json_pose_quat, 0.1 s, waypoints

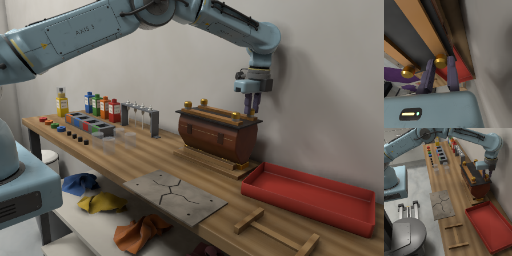R 689 -267 186, 1 1 -100, 98 -18 0, 24. Base. Camera -26 -654 350, 72 63 -28, 67 -74 5
{"arm": {"position": [0.689, -0.267, 0.186], "rotation": [0.002, -0.769, -0.639, -0.006], "gripper": 0.024}, "base": [0.000, 0.000, 0.000]}

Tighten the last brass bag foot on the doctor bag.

{"arm": {"position": [0.689, -0.267, 0.185], "gripper": 0.034}}
